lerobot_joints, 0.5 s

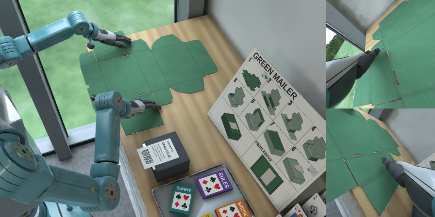R joints 34 12 -50 99 4 -85 48, 481 -48 815, -7 0 -100, 100 6 -7, 31, tips 56 104 74, 27 145 94, 3 154 101. L joints 37 26 -20 76 26 -66 11, 596 311 814, -5 1 -100, -100 2 5, 31, tips 56 -104 74, 27 -144 94, 4 -155 100. Torso joints 317. Base. Camera 96 -745 1908, 37 49 -79, 80 -60 -1
{"right_j1.pos": 34.4, "right_j2.pos": 11.8, "right_j3.pos": -49.9, "right_j4.pos": 99.1, "right_j5.pos": 4.4, "right_j6.pos": -85.1, "right_j7.pos": 47.8, "right_grip.pos": 32, "right_thumb_x.pos": 55.6, "right_thumb_y.pos": 103.6, "right_thumb_z.pos": 74.4, "right_index_x.pos": 27.4, "right_index_y.pos": 145.1, "right_index_z.pos": 94.5, "right_middle_x.pos": 3.4, "right_middle_y.pos": 154.4, "right_middle_z.pos": 100.7, "left_j1.pos": 37.5, "left_j2.pos": 26.1, "left_j3.pos": -19.7, "left_j4.pos": 76.3, "left_j5.pos": 25.8, "left_j6.pos": -65.9, "left_j7.pos": 10.7, "left_grip.pos": 32, "left_thumb_x.pos": 55.9, "left_thumb_y.pos": -103.8, "left_thumb_z.pos": 74.5, "left_index_x.pos": 26.8, "left_index_y.pos": -144.2, "left_index_z.pos": 94.0, "left_middle_x.pos": 3.9, "left_middle_y.pos": -154.9, "left_middle_z.pos": 100.4, "t1.pos": 316.6, "forward.pos": 0.0, "left.pos": 0.0, "turn_left.pos": 0.0}

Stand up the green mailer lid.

{"right_j1.pos": 32.0, "right_j2.pos": 8.9, "right_j3.pos": -52.6, "right_j4.pos": 104.8, "right_j5.pos": 2.5, "right_j6.pos": -95.3, "right_j7.pos": 53.0, "right_grip.pos": 30, "right_thumb_x.pos": 55.6, "right_thumb_y.pos": 103.6, "right_thumb_z.pos": 74.4, "right_index_x.pos": 26.8, "right_index_y.pos": 143.1, "right_index_z.pos": 96.8, "right_middle_x.pos": 5.1, "right_middle_y.pos": 152.3, "right_middle_z.pos": 102.9, "left_j1.pos": 35.4, "left_j2.pos": 30.9, "left_j3.pos": -18.4, "left_j4.pos": 81.4, "left_j5.pos": 32.7, "left_j6.pos": -72.4, "left_j7.pos": 6.1, "left_grip.pos": 31, "left_thumb_x.pos": 55.9, "left_thumb_y.pos": -104.0, "left_thumb_z.pos": 74.6, "left_index_x.pos": 26.8, "left_index_y.pos": -143.4, "left_index_z.pos": 97.5, "left_middle_x.pos": 4.6, "left_middle_y.pos": -154.2, "left_middle_z.pos": 101.1, "t1.pos": 316.4, "forward.pos": 0.0, "left.pos": 0.2, "turn_left.pos": 0.0}
